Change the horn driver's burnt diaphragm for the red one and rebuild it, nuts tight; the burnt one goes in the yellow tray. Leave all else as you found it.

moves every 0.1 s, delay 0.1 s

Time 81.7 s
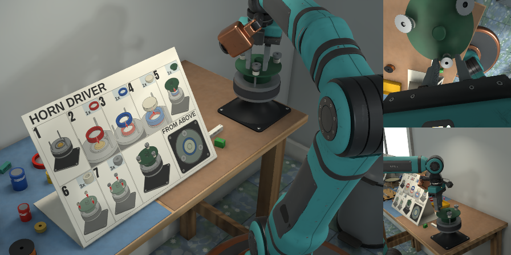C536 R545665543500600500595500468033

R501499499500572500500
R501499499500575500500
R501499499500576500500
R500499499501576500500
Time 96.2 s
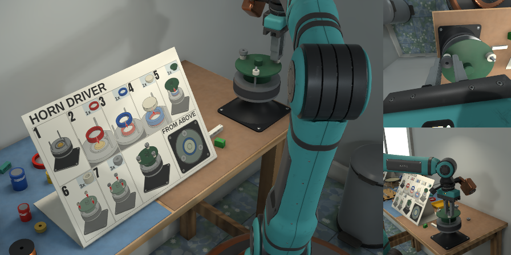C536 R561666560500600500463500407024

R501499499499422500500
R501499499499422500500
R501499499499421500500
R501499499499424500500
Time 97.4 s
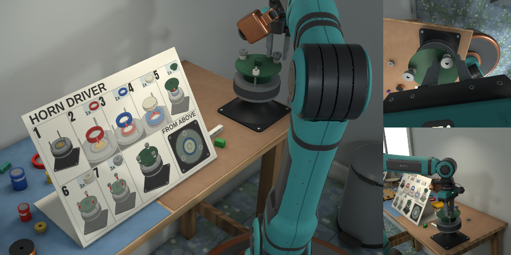C536 R561666560501600500591499459034

R500499499501564500500
R500499499501574500500
R500499499501577500500
R501499499501578500500
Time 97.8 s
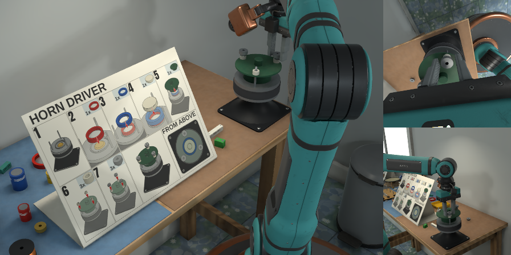C536 R561666560501600500556500417034

R501499499501578500500
R501499499501578500500
R500499499501578500500
R500499499501579500500
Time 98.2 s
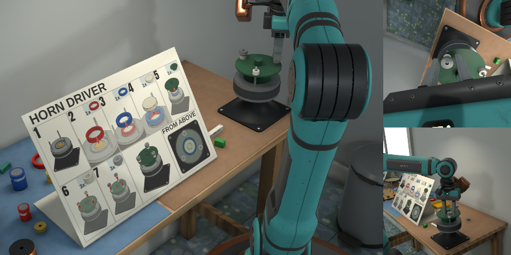C536 R562666560501600500476500403034

R500499499501579500500
R501499499501578500500
R501499499501578500500
R501499499501578500500
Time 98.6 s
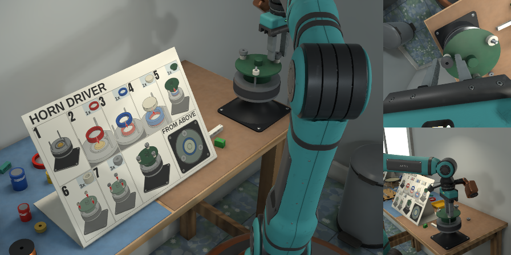C536 R561666560500600500412500453034

R500499499500578500500
R500499499500578500500
R500499499500578500500
R500499499500579500500
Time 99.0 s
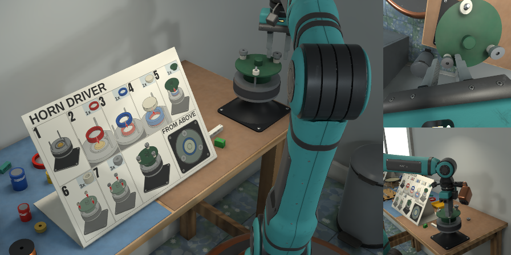C536 R562666560500600500406500533034

R500499499500579500500
R501499499500579500500
R501499499500578499500
R501499499500578500500
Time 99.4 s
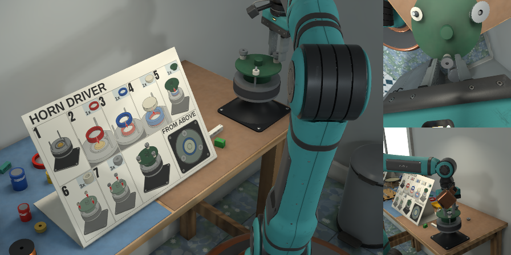C536 R561666560499600501472499596034

R500499499500578500500
R500499499500578500500
R500499499500578500500
R501499499500576500500
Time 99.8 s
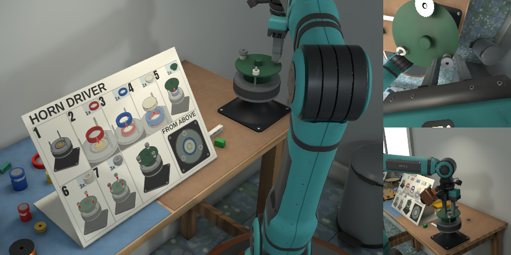C536 R561666560500600501543499590034

R501499499500561501500
R501499499500543501500
R501499499500524501500
hold
